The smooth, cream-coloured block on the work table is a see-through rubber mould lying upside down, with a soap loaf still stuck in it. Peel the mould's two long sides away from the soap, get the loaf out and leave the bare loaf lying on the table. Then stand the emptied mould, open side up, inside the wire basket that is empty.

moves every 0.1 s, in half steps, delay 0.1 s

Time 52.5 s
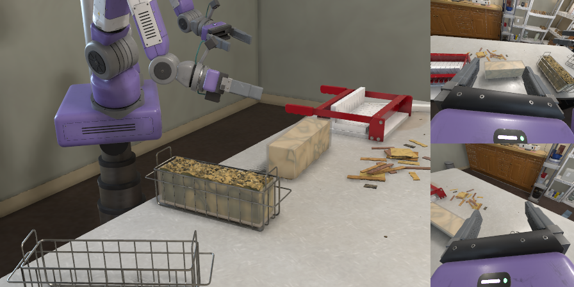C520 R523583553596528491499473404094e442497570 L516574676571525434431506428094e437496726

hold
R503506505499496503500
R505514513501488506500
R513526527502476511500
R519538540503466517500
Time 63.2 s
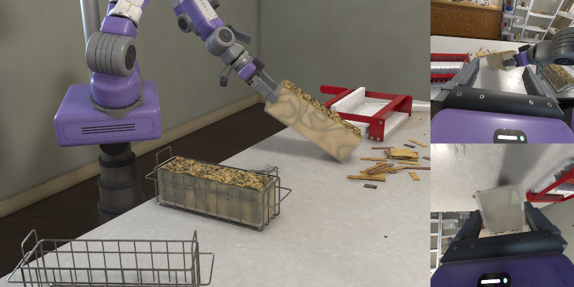C520 R537611634572568489515500599090e452516667 L516574676571525434431507428094e437496726

R447588505497500490500
R455594503498498489500
R461592500497498490500
R472576500498500492500
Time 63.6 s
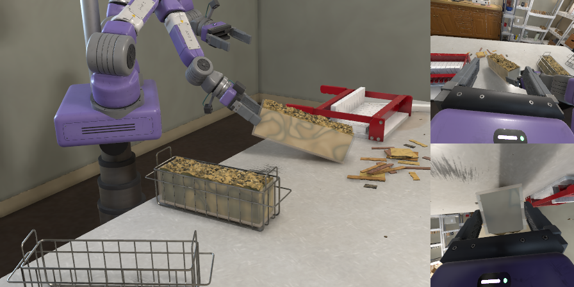C520 R525631636581558488515500599090e446543683 L515574676571525434431507428094e437496726

R480560498497500495500
R486548496498498497500
R490540494499498498500e509540504
R493528495e515520498
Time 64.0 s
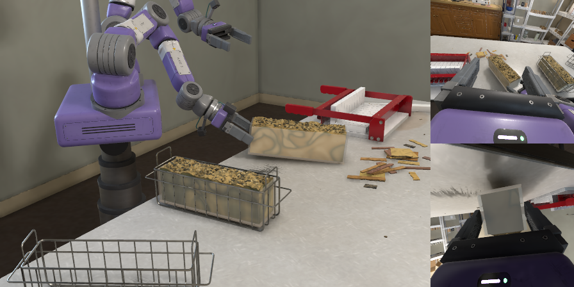C520 R522641636584553487515500599090e443558687 L516574676571525434431507428094e437496726

R500498500500500500500 L500500500
hold
hold
R499494498
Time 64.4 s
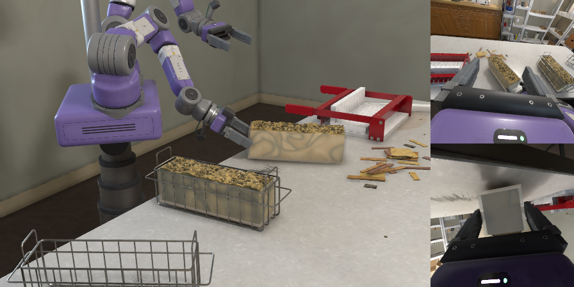C520 R522642637584552487516500599090e443558687 L516574676571525434430506428094e437496726

L499496503
L500500500500500500500
hold
hold
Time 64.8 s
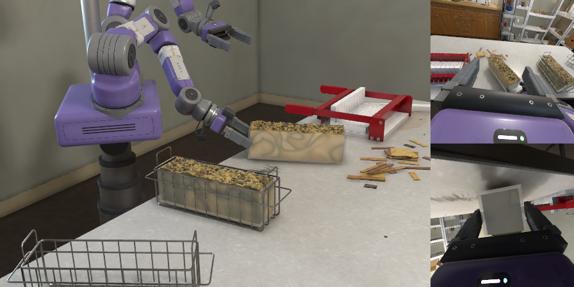C520 R522642636584552487516500599090e443558687 L516574676571525434431506428094e437496726

R501492497 L499500498500500500500
hold
hold
Re509490495
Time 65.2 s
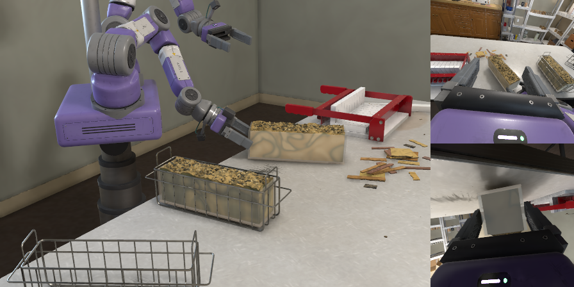C520 R522642636584553487515500599090e444558687 L516574676571525434431506428094e437496726

Re534466487
R498494501e561446474
Re576440460
Re578442455
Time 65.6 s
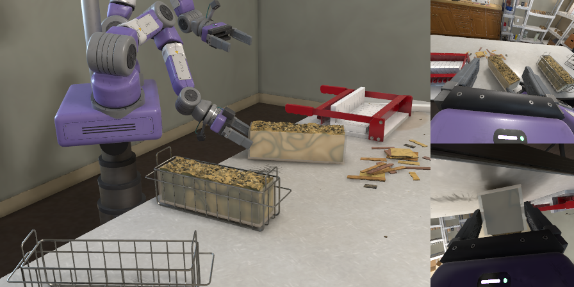C520 R522642636584553487515500599090e454550683 L516574676571525434431506428094e437496726

Re580448446
Re580452439
Re579460433
Re576468428
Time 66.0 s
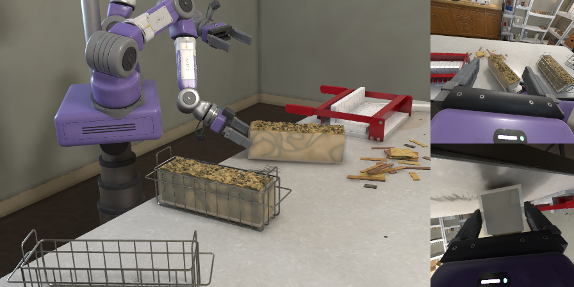C520 R522642636584553487515500599090e471541671 L516574676571525434431506428094e437496726

Re573474423
Re551482440
hold
hold
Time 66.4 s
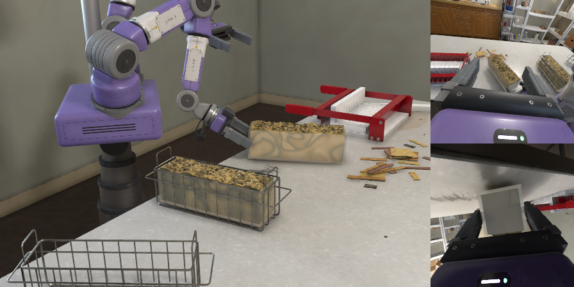C520 R522642636584553487515500599090e482538660 L516575676571525434431506428094e437496726

hold
hold
R498498501 L501500522500496500500
R498502501 L502500547500490500500
